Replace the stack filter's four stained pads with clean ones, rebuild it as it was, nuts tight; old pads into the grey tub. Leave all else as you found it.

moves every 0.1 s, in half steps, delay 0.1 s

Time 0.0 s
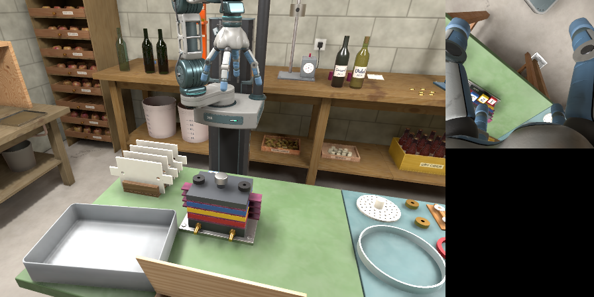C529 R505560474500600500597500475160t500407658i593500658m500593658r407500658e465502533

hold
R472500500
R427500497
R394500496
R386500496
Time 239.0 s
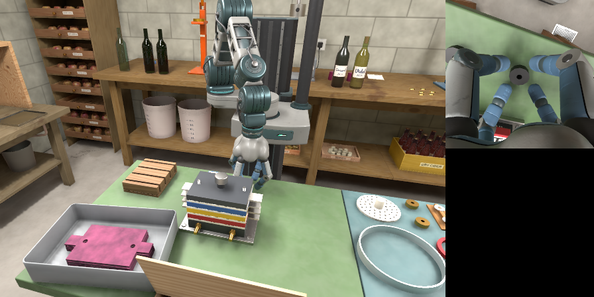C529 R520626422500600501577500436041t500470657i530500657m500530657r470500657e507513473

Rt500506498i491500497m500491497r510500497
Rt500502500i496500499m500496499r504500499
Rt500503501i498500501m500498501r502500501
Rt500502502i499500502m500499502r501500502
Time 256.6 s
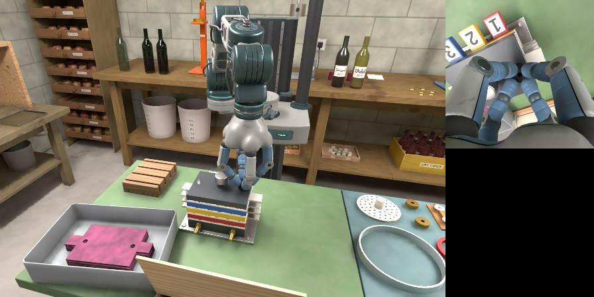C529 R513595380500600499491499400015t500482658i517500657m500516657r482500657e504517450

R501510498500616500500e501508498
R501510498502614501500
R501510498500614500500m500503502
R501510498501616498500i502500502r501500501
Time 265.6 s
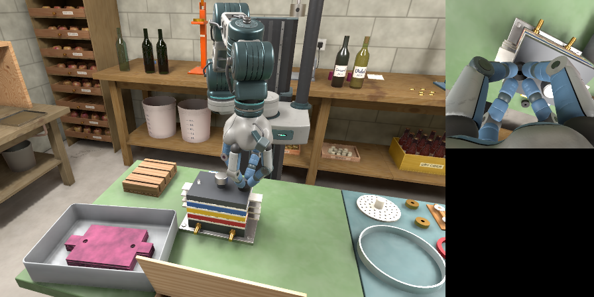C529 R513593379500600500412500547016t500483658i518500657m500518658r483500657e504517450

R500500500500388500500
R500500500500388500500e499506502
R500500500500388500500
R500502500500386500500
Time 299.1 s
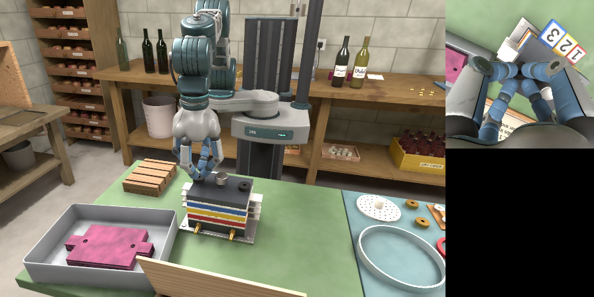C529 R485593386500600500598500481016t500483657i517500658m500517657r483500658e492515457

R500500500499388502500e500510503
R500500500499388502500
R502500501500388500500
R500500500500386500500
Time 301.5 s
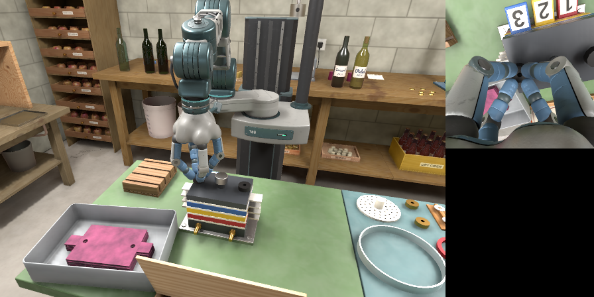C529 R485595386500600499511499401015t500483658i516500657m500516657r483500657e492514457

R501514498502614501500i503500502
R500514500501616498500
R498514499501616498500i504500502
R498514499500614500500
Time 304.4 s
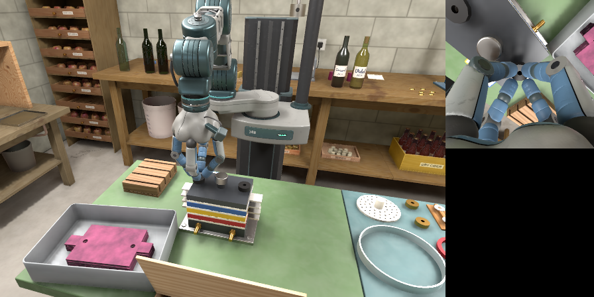C529 R485593386500600500400500497016t500482658i517500657m500518658r482500657e492513457

R500502500500386500500
R500502500500386500500
R499500502500388500500
R500500500500388500500e498506499
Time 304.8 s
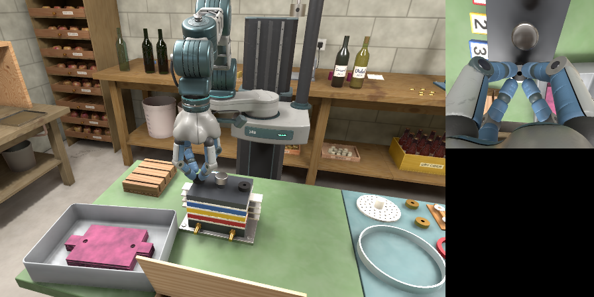C529 R485594386500600500435500424016t500482658i517500657m500518658r482500657e492513457

R501502498500388500500
R500502500500388500500
R500500500500388500500
R500500500500388500500e498506499
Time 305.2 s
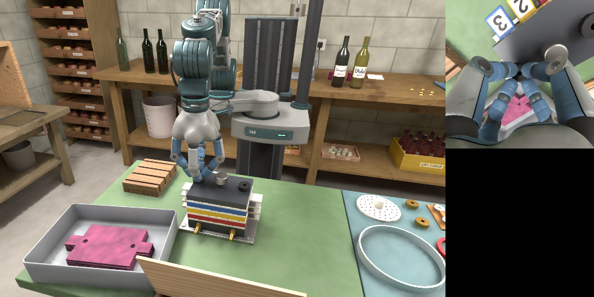C529 R485594386500600500513500401016t500482658i517500657m500518658r482500657e492514457

R500500500500388500500
R500500500500388500500
R500502500500386500500
R500502500499386502500e500506500
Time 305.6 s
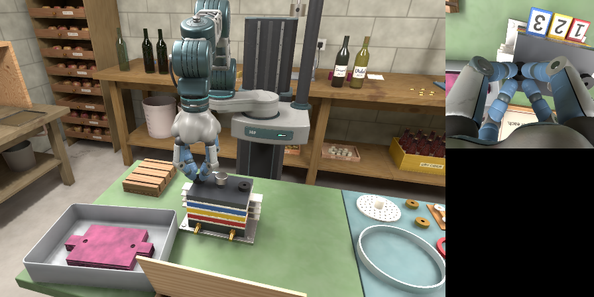C529 R485594386501600500582500443016t500482658i517500657m500518658r482500657e492515457

R500502500499388502500
R502500501500388500500
R500500500500388500500
R500500500500388500500e499508502
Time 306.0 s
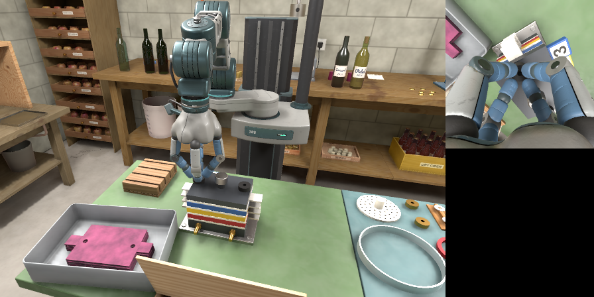C529 R485594386500600500597500523016t500482658i517500657m500518658r482500657e492515457

R500500500499388502500
R500502500499388502500
R500504500500396500500
R500508500500434500500
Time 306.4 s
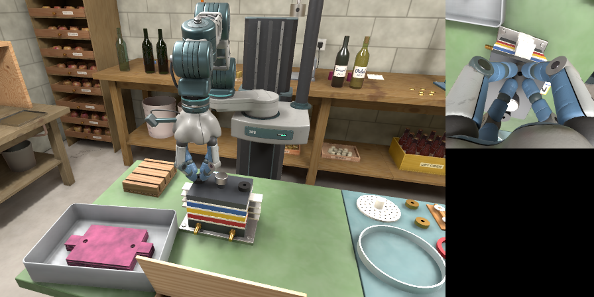C529 R485594386500600500549500587016t500482658i517500657m500518658r482500657e492516457

R500514500500482500500
R500512500500542500500
R500512500500590500500r500500501e500506500
R500512500500610500500i501500501e500508500
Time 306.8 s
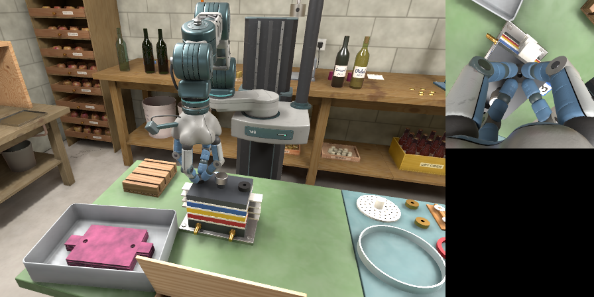C529 R485595386500600500551500586016t500483657i517500657m500518657r483500657e492516457

R500512500501614498500m500499500
R500512500501616498500
R500512500503616500500
R501512498503616500500i501500501
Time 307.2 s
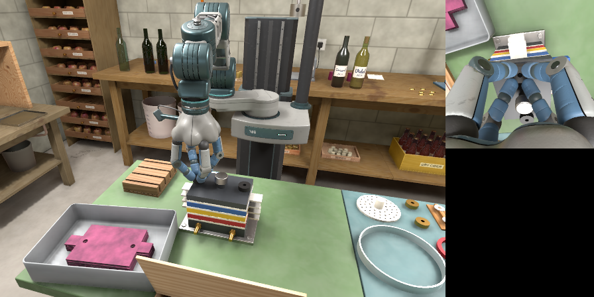C529 R485595386500600499598500521016t500483658i517500657m500518657r483500657e492516457

R501512498500614500500e501504498
R500512500500614500500e500504500
R500512500501616498500m500499501e498502496
R501512498501616498500t500501500e500500497
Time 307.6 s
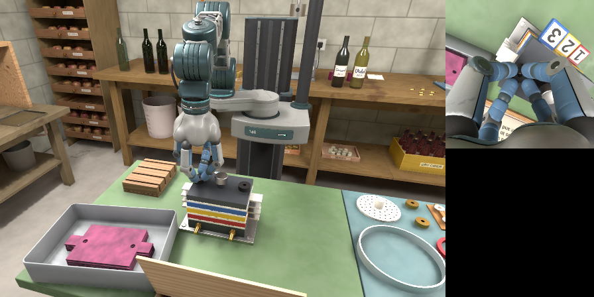C529 R485595386500600499581500441016t500483658i517500657m500517657r483500657e492515457

R501512498500616500500e501504496
R501512498500614500500
R500512500501614498500
R500512500501616498500i502500501
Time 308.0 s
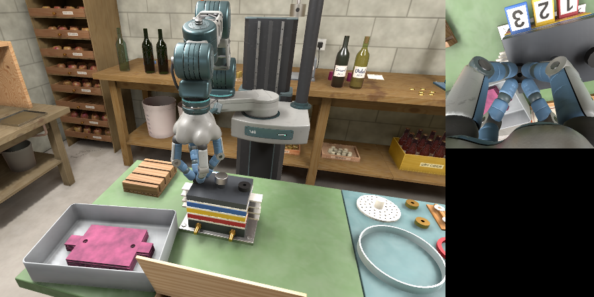C529 R485595386500600499511499401015t500483658i517500657m500517658r483500658e492515457

R500512500501616498500m500500499
R500512500501614498500
R500512500501614498500e498506496
R500512497501616498500r499500500
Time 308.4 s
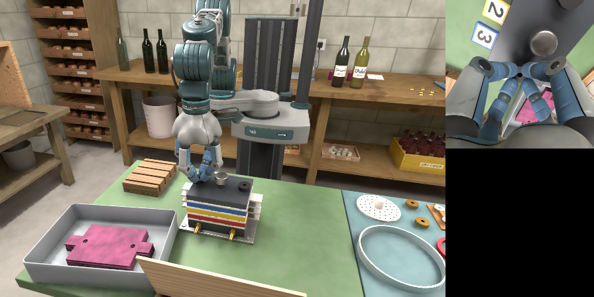C529 R485595386500600499434499425015t500483658i517500657m500517657r483500658e492514457

R500512500501616498500
R500512500500616500500t500501499
R500512500500614500500
R500512500501614498500i502500502e498502499
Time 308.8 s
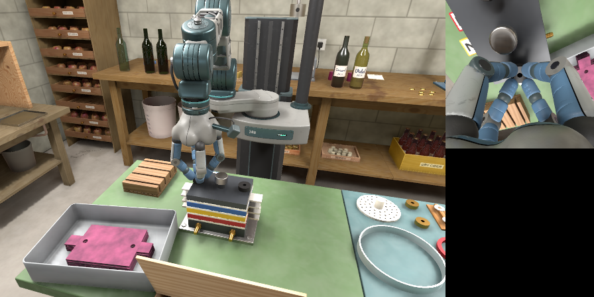C529 R485595386500600499400500499015t500483657i517500657m500517657r483500657e493513456

R500512500501616498500e498506496
R500512500503616500500i503500502e499506494
R500512500503616500500m500499501
R500512500500614500500r500500501
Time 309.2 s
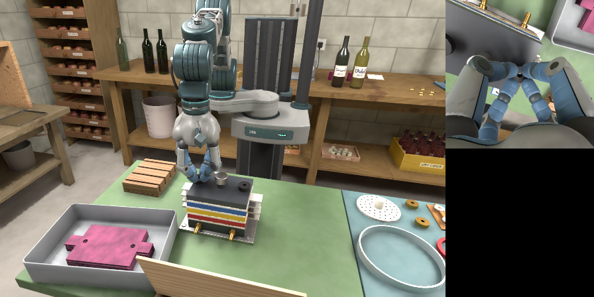C529 R485595386500600500432500574015t500483657i517500658m500517657r483500657e492513456

R500512500500608500500
R500512500500570500500
Rt500500501i503500501
hold
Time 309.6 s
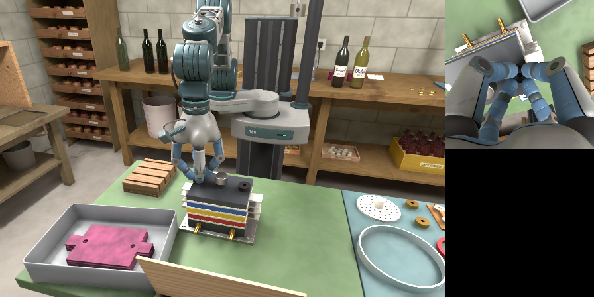C529 R485595386500600499485501599015t500483657i517500658m500517658r483500658e493512456

hold
R500500500t500499500i503500501
R500488500501494498500
R500488500501456498500i501500500m500500499
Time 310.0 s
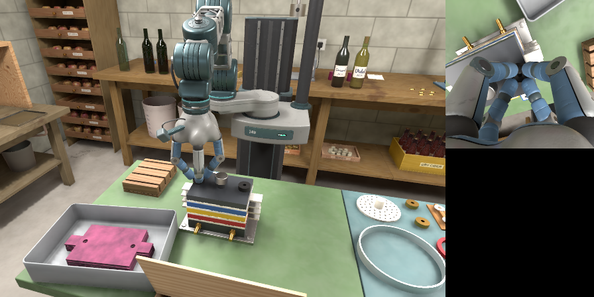C529 R485594386500600500485500599015t500483658i519500658m500517658r483500658e493512456

R500494500500414500500i499500499
R501500498500392500500i498500499e499508502
R501502498500388500500r500500499
R499500502500388500500
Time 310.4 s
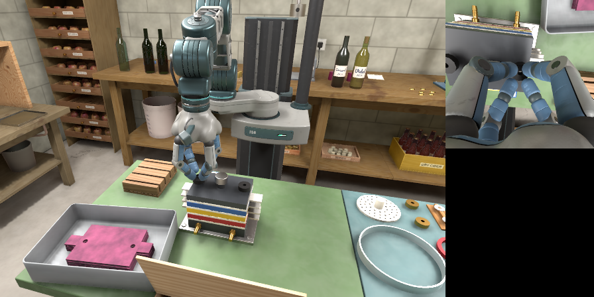C529 R485594386500600500424500565015t500483658i518500658m500517657r483500658e493513456

R500500500500388500500
R500502500500386500500
R500502500500386500500e497508503
R500500500500388500500
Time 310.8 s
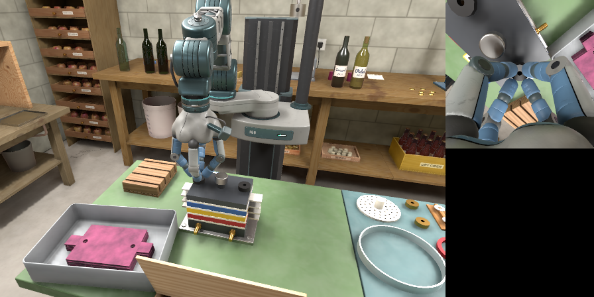C529 R485594386500600500401500486015t500483658i518500658m500517657r483500657e493513456

R500500500500388500500
R500502500500388500500
R500502500500388500500
R499500502500388500500e497510500
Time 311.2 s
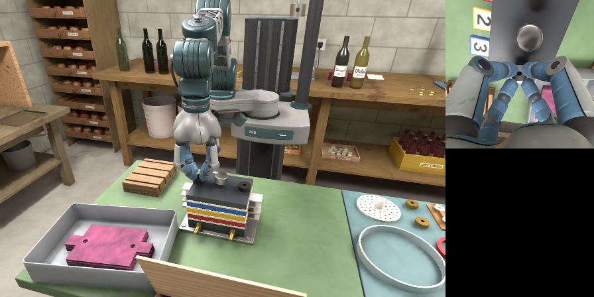C529 R485594386500600500435500424015t500483658i518500658m500517657r483500657e492514457

R500502500500388500500
R500502500500388500500
R501502498500386500500
R501500498500386500500
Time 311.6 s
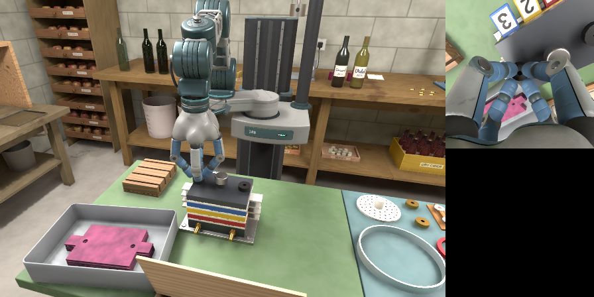C529 R485594386500600500523500403015t500483658i518500658m500517657r483500657e492515457

R500500500500388500500
R499500502500388500500e498506499
R500502500500388500500
R500502500499388502500
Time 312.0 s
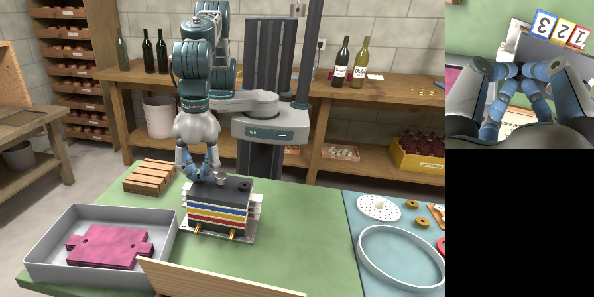C529 R485594386501600500588500452015t500483658i518500658m500517657r483500657e492515457

R500500500499388502500
R502500501500388500500e499506502
R500500500500388500500
R500502500500388500500
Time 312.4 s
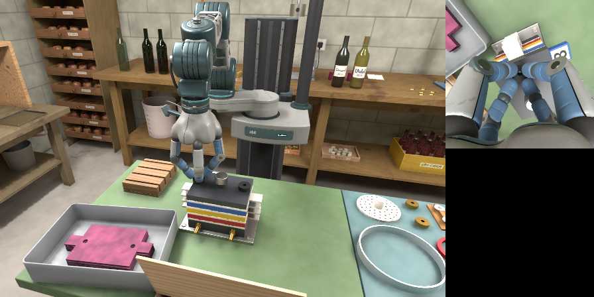C529 R485594386500600500595500533015t500483658i518500658m500517657r483500657e492516457

R501500498499386502500
R500500500499386502500
R500502500500396500500e499510502
R500508500500434500500
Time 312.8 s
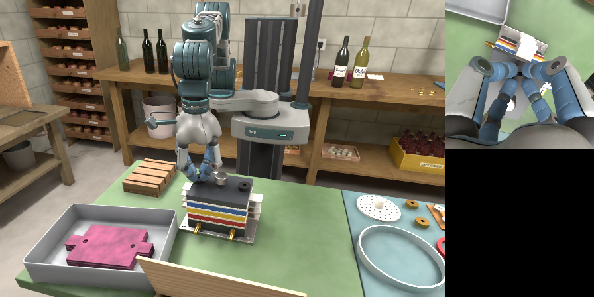C529 R485595386500600500541500591015t500483658i518500658m500517657r483500657e492517457

R500514500500484500500
R500512500500542500500
R500512500500588500500m500501501
R500510500500610500500
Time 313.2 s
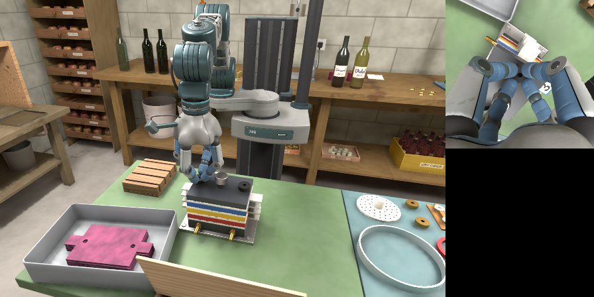C529 R485595386500600500559500581015t500483657i517500657m500517657r483500657e492517457

R500510500500616500500r500500501
R500512500501616498500e498502496
R500512500501616498500e498504496
R500510500500616500500m500502502e501502496
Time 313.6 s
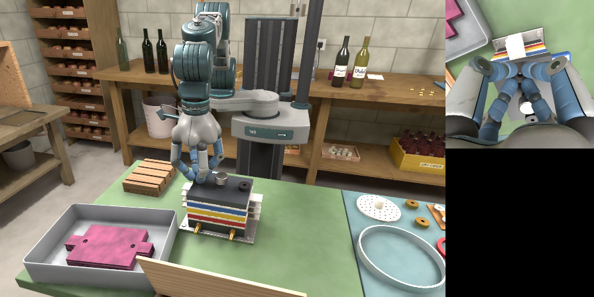C529 R485595386500600500599500510015t500483657i517500657m500517657r483500658e492516457

R500512500502616501500t500501500e503502497
R500512500501614498500e498502496
R500512500501614498500i500500501e498502499
R500512500500616500500e501502496
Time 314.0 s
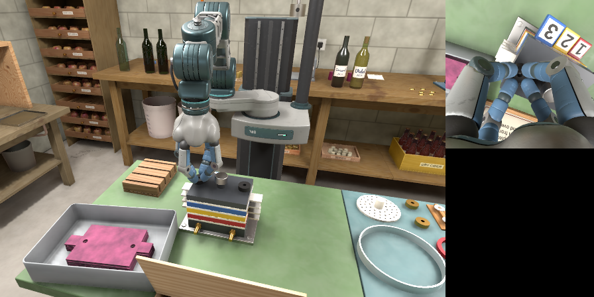C529 R485595386500600499575499433014t500483658i517500657m500516657r483500658e492516457

R501512498502616501500m500503502
R501512498503614500500
R501512498501614498500
R500512500500616500500
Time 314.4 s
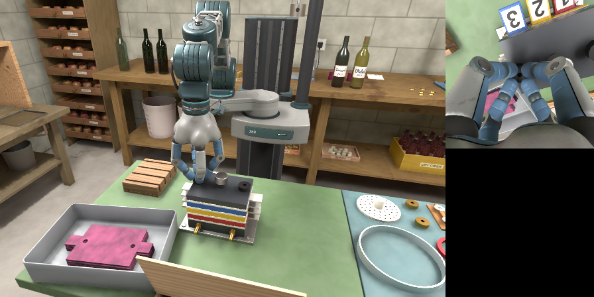C529 R485595386500600500501500400014t500483658i517500658m500516657r483500658e492515457

R500512500500616500500i501500500e500506497
R500512500501616498500m500504502
R500512500501614498500
R501512498501614498500
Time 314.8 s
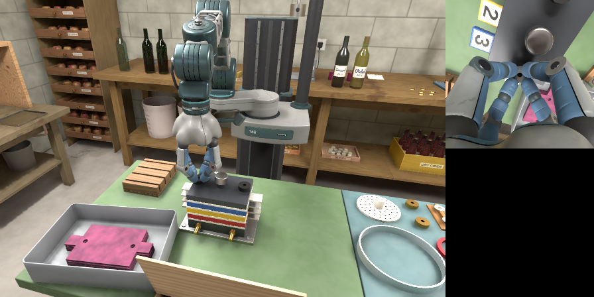C529 R485595386500600499426499433014t500483658i517500657m500516657r483500658e492515457

R500512500501616498500
R500512500501616498500r500500499
R500512500501614498500m500505501e498504496
R500512500500614500500e500506497
